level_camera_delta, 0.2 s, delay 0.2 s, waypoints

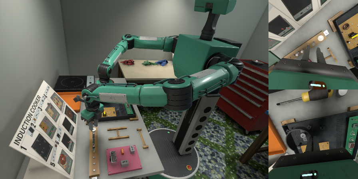R -150 585 860, 0 100 -1, 97 0 24, 3. L -149 566 543, 0 100 0, 51 0 86, 24. Base. Camera 661, 6 50 86, 99 -12 0

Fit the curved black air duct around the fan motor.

R500529500500499500498 L500500501501500500500 B500500500
